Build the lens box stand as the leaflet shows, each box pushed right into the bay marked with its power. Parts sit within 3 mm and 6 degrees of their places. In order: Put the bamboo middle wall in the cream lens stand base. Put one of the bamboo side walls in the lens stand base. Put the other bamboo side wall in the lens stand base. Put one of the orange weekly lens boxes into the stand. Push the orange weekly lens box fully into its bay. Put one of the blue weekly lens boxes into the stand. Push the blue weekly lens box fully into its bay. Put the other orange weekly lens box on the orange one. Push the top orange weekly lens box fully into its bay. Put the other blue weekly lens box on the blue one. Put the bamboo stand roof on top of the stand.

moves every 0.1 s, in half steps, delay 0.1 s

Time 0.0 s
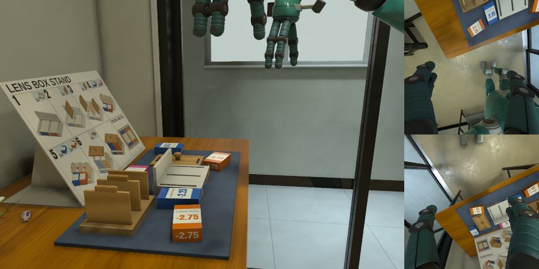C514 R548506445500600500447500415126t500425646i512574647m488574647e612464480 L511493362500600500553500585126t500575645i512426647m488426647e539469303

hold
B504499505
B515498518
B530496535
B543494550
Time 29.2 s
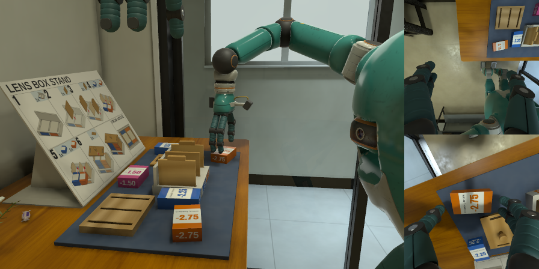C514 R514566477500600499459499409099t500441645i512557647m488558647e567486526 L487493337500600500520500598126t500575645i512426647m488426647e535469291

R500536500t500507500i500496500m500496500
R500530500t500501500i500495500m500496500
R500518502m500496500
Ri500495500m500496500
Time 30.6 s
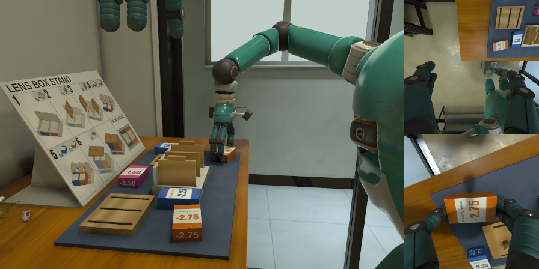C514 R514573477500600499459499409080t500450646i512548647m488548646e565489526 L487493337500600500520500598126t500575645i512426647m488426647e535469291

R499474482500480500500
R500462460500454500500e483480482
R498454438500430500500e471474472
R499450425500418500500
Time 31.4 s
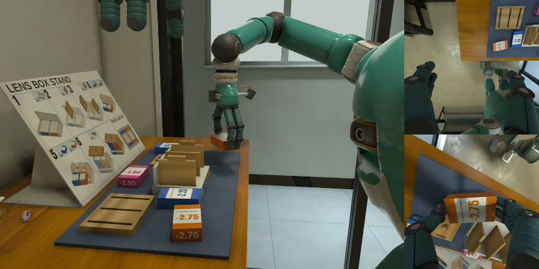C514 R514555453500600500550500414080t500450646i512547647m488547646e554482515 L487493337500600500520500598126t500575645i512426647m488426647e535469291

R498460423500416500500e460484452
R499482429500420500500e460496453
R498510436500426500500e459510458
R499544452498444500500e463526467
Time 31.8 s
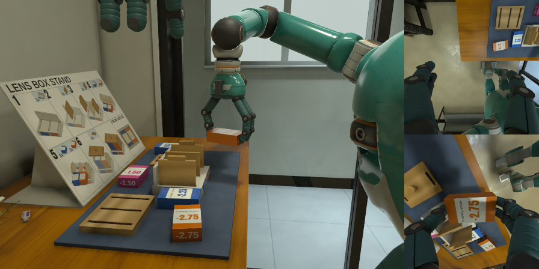C514 R514551438500600500590500457080t500450646i512547647m488547646e545481505 L487493337500600500520500598126t500575645i512426647m488426647e535469291

R499566470498466500500e470532478
R500564488500484500500
R500548498
R500528500
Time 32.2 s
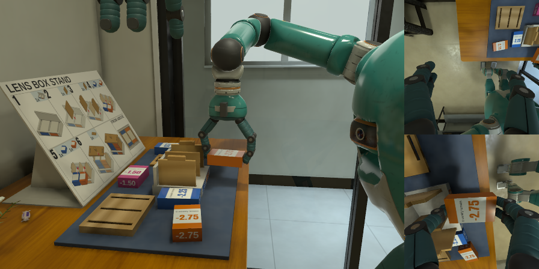C514 R513563434500600500596500472080t500450646i512547647m488547646e540487501 L487493337500600500520500598126t500575645i512426647m488426647e535469291

R502514502
R500504500
hold
hold
R500500500
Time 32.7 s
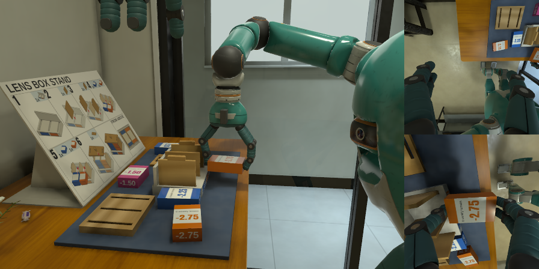C514 R514565434500600500596500472080t500450646i512547647m488547646e540488501 L487493337500600500520500598126t500575645i512426647m488426647e535469291

R498500500
R490500504
R483500505502500500500
R481500505
R482502503
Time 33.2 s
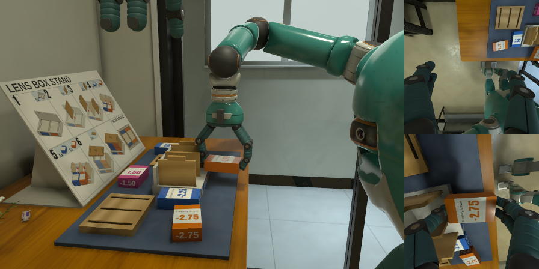C514 R511565434500600501596500472080t500450646i512547647m488547646e539489501 L487493337500600500520500598126t500575645i512426647m488426647e535469291

R484502500
R482502499
R472502504502494500500
R461502512500486502500e495504493
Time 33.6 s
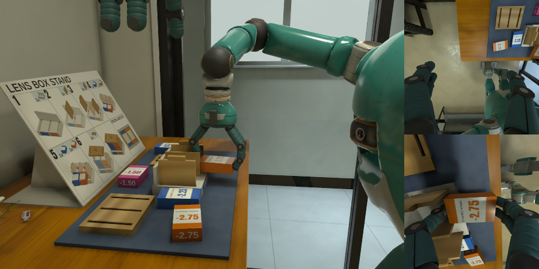C514 R506565435501600501596500473080t500450646i512547647m488547646e538490499 L487493337500600500520500598126t500575645i512426647m488426647e535469291

R452504516500482502500e495506495
R448506516500482500500e493510493
R459510510500488500500
R477510506
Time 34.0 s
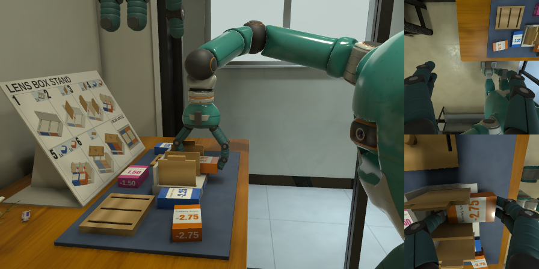C514 R496567438500600501599500485080t500450646i512547647m488547646e536492498 L487493337500600500520500598126t500575645i512426647m488426647e535469291

R490508502
hold
R500500500
hold
Rt500506500i500495500m500495500
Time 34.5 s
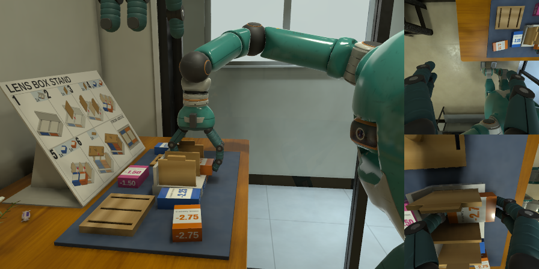C514 R495568438500600501599500485080t500450646i512547647m488547646e536492498 L487493337500600500520500598126t500575645i512426647m488426647e535469291

R500498500500500502500t500502500i500498500m500498500
R502494500501500508500t500499500i500501500m500501500
R506486499504500526500t500498500i500502500m500502500
R508480497504500542500t500497500i500504500m500504500
R510476496506498550500t500496500i500505500m500505500
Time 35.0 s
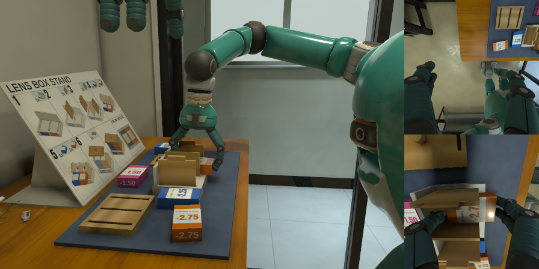C514 R495566438487599503598513485084t500448645i512549647m488549646e539489500 L487493337500600500520500598126t500575645i512426647m488426647e535469291

R504480497505498548500t500494500i500507500m500507500
R484486500503500534500t500496500e506486501
R466494503502500516500t500498500e499492496
R460498506m500501500
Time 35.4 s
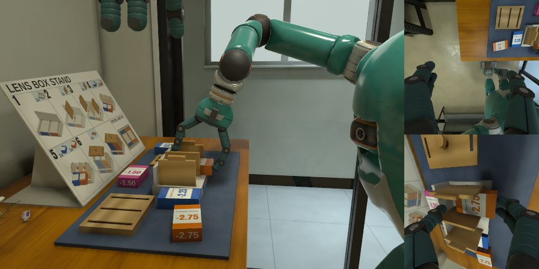C514 R493562438459591506590541487095t500443646i512555647m488555647e541486501 L487493337500600500520500598126t500575645i512426647m488426647e535469291

R468500505
R480500503
R492500501
hold
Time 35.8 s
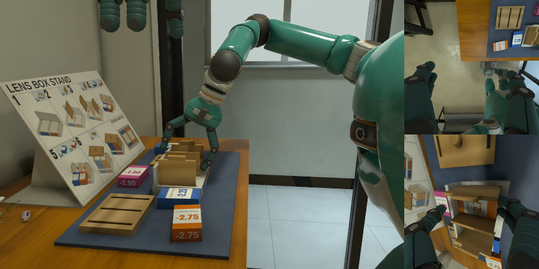C514 R487562439459591507590542487096t500443646i512557647m488556646e540486501 L487493337500600500520500598126t500575645i512426647m488426647e535469291

hold
R508486499t500498500i500502500m500502500
R517470495
R514462484499500494500
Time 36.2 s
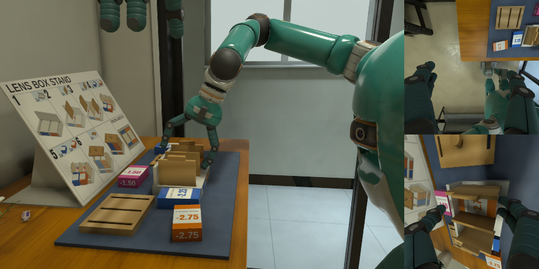C514 R489559438458591506590542487099t500442646i512558647m488558647e541485501 L487493337500600500520500598126t500575645i512426647m488426647e535469291

R503464465498498486500
R492472434496496476500
R490486406497494466500
R489502392496494460500e450516396
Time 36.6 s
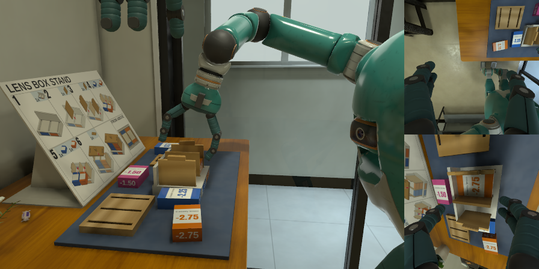C514 R489553425474597504596526489100t500441646i512558647m488558646e535483490 L487493337500600500520500598126t500575645i512426647m488426647e535469291

R489516392496494460500e452530388
R492534410495494468500e463540407
R494548434497496478500
R495546464498498488500
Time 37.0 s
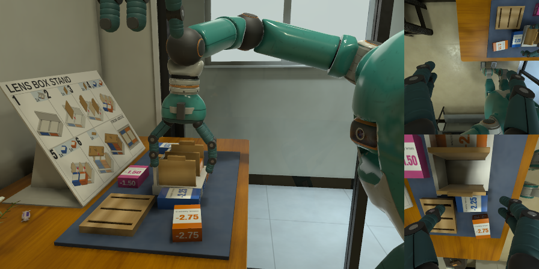C514 R488559406498600500600502492100t500441646i512558647m488558646e527491470 L487493337500600500520500598126t500575645i512426647m488426647e535469291

R498538486
R500524498500500500500
R500514500
hold
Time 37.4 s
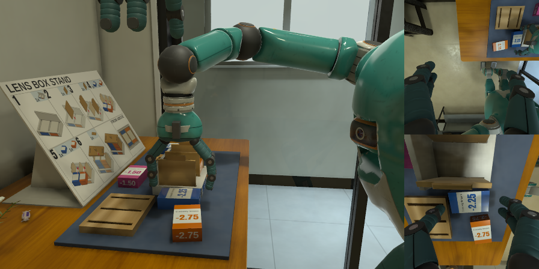C514 R488565404500600500600500493100t500441646i512558647m488558646e526495467 L487493337500600500520500598126t500575645i512426647m488426647e535469291

hold
hold
R498516502
R496530501
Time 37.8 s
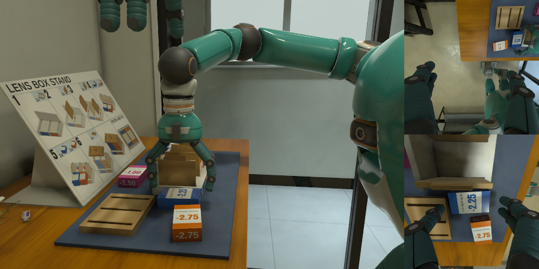C514 R488567404500600500600500493100t500441646i512558647m488558646e526496467 L487493337500600500520500598126t500575645i512426647m488426647e535469291

R498528500
R500516500
R508508499
R516502500
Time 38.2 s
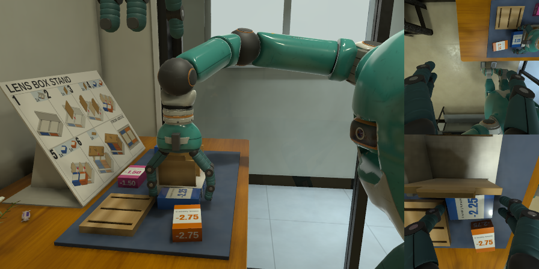C514 R488571404500600500600500493100t500441646i512558647m488558646e525498467 L487493337500600500520500598126t500575645i512426647m488426647e535469291

R518498499
R518498499e503486508
R512500498e503490504
R506500499
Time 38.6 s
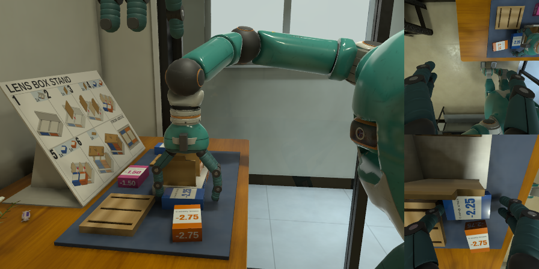C514 R491571404500600500600500493100t500441646i512558647m488558646e526497469 L487493337500600500520500598126t500575645i512426647m488426647e535469291

hold
hold
hold
R494506501t500506500i500495500m500495500
R488512502
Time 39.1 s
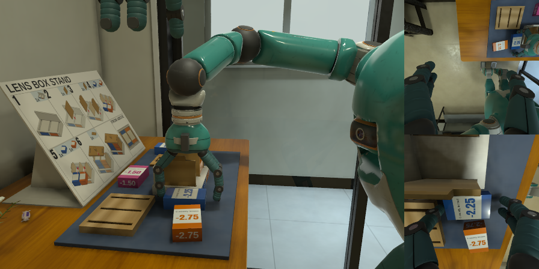C514 R491571404500600500600500493099t500442646i512558647m488558646e526497469 L487493337500600500520500598126t500575645i512426647m488426647e535469291

R488514500500502500500i500495500m500495500
R492510499i500495500m500495500
R496504501i500495500m500495500
Rt500501500i500495500m500494500
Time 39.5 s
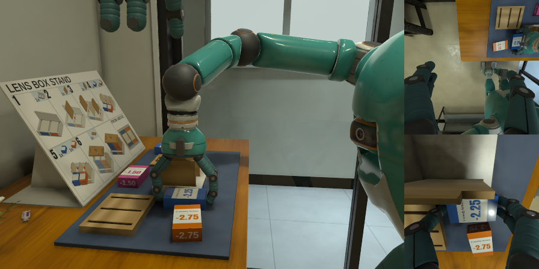C514 R489573404500600500600500492088t500447646i512551647m488551646e525499468 L487493337500600500520500598126t500575645i512426647m488426647e535469291

Rt500502500i500495500m500494500
Rt500503500i500495500m500495500
Rt500504500i500495500m500495500
Rt500499500i500499500m500500501
Rt500503500i500498500m500497500
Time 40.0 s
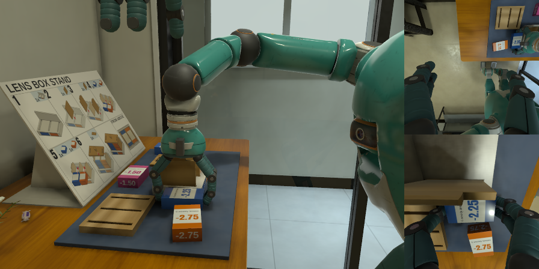C514 R489573404500600500600500492081t500448645i512546647m488546647e525499468 L487493337500600500520500598126t500575645i512426647m488426647e535469291

Rt500507500i500495500m500495500
Rt500510500i500494500m500493500
Rt500510500i500493500m500492500
R500498500t500510500i500492500
R500478500
R500454500i500493500
R500424500
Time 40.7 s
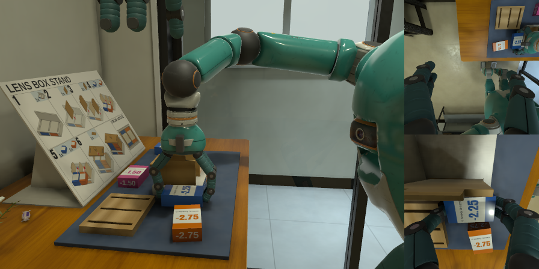C514 R489569404500600500600500492080t500449645i512546647m488546647e526496468 L487493337500600500520500598126t500575645i512426647m488426647e535469291

R503402504e512442502
R514398512500498500500
R530410522
R548444537500496500500
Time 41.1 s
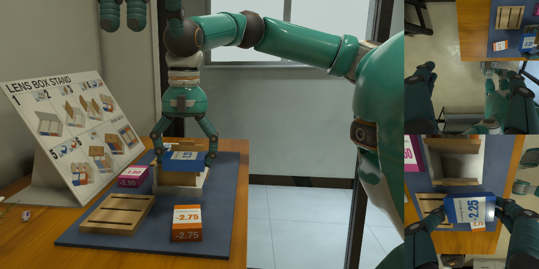C514 R492548406500600500600500493080t500449645i512546647m488546647e529485472 L487493337500600500520500598126t500575645i512426647m488426647e535469291

R562480549500494500500
R572520558500492498500e524494575
R572548558500492498500e523504571
R555568542
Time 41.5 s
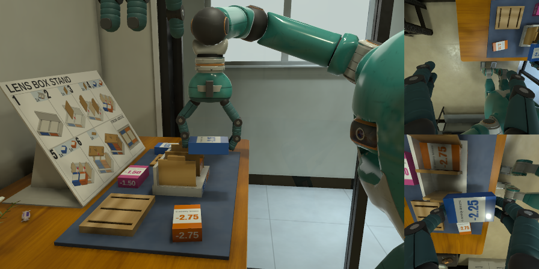C514 R505549416500600500600500497080t500449645i512546647m488546647e533483484 L487493337500600500520500598126t500575645i512426647m488426647e535469291

R534574525500498500500
R516562514502498498500
R507544505
R502526500
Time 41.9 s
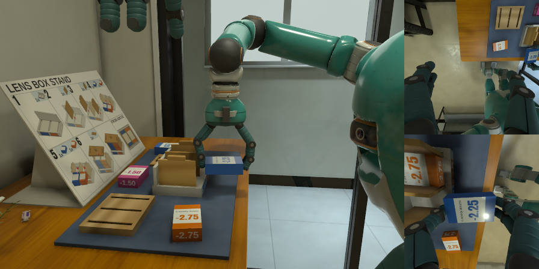C514 R511563422500600500600500499080t500449645i512546647m488546647e534489491 L487493337500600500520500598126t500575645i512426647m488426647e535469291

R500514500
hold
hold
hold
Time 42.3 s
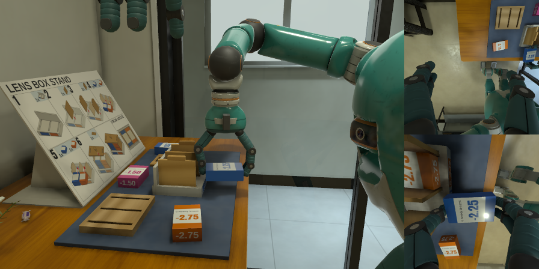C514 R511565422500600501600500499080t500449645i512546647m488546647e533490491 L487493337500600500520500598126t500575645i512426647m488426647e535469291

R486500500
R472502504
R473502508500498500500
R479502509500500502500
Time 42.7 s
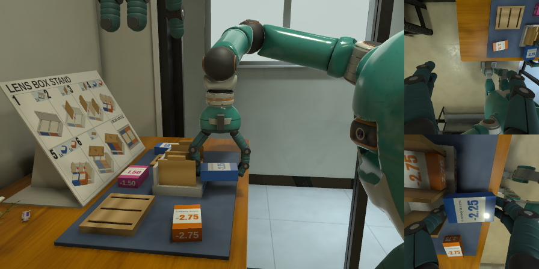C514 R507566423501600500600499500080t500449645i512546647m488546647e533491491 L487493337500600500520500598126t500575645i512426647m488426647e535469291

R472502504500508502500e497500492
R460502500500516500500e494500485
R447504498500518500500e491502479
R445506500500516500500e489512479
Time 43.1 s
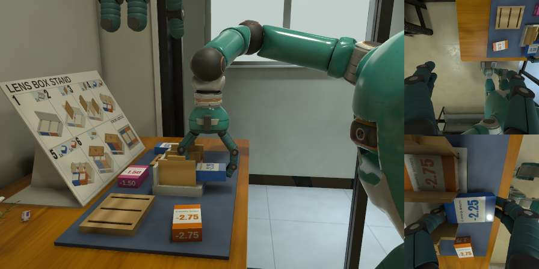C514 R499566423500600500600500491080t500449645i512546647m488546647e532492488 L487493337500600500520500598126t500575645i512426647m488426647e535469291

R460508500500510500500e492514487
R478512501e495508491
R490506502500502502500e497502494
hold
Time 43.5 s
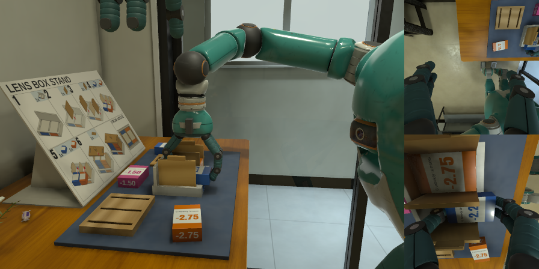C514 R493568423500600500599500486080t500449645i512546647m488546647e530494486 L487493337500600500520500598126t500575645i512426647m488426647e535469291

R500502500
hold
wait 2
R500498500500500502500t500505500i500496500m500496500
R502496500501500508500t500501500i500500501m500500501
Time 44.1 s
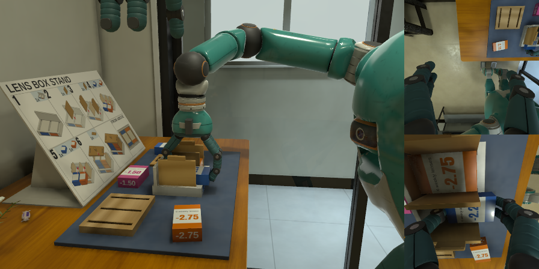C514 R493568423499600500599501486080t500449645i512546647m488546647e530494486 L487493337500600500520500598126t500575645i512426647m488426647e535469291

R504488499504500526500t500498500i500502500m500502500
R508480499507500543500t500497500i500503500m500503500
R510476496506500552500t500496500i500503500m500503500
R504478497505500548500t500493500i500508500m500508500
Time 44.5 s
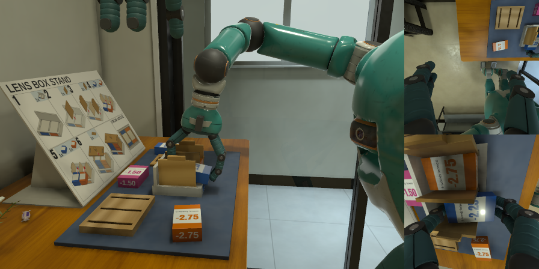C514 R494564423473596504595528486086t500446645i512549647m488549647e533488489 L487493337500600500520500598126t500575645i512426647m488426647e535469291

R484486500503500532500t500496500e505478495
R464494505502500514500t500498500
R458498506t500501500
R468502505
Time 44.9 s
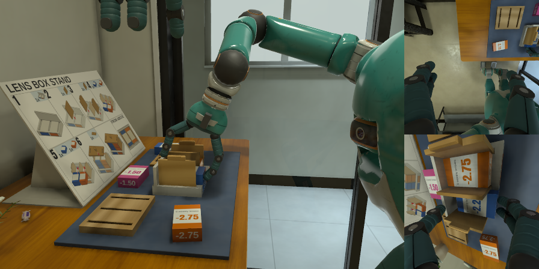C514 R488562424459591506590542487096t500442645i512556647m488556647e534485488 L487493337500600500520500598126t500575645i512426647m488426647e535469291

R482500501500500502500
R492500501
R496500501
R496500501500500500500
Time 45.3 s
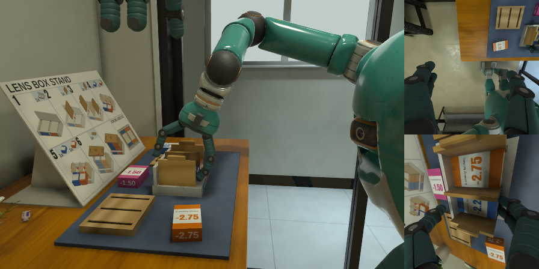C514 R485562424458591506590542487097t500443645i512557647m488557647e533486488 L487493337500600500520500598126t500575645i512426647m488426647e535469291

R498500500i500499500m500499500
hold
R502498500t500498500i500501500m500500499
R510484498
R517468493500504498500m500501500
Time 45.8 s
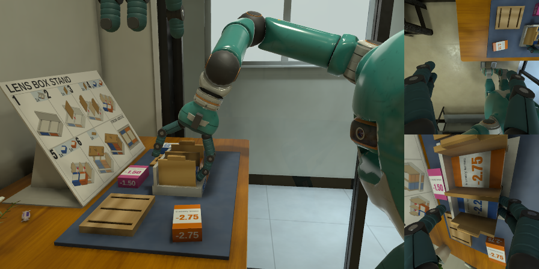C514 R486562424458591506590542487098t500442645i512557647m488557646e534485488 L487493337500600500520500598126t500575645i512426647m488426647e535469291

R514462476499520494500
R509464452496540488500
R505476428493562481500e475494405
R505488414490576477500e474504387
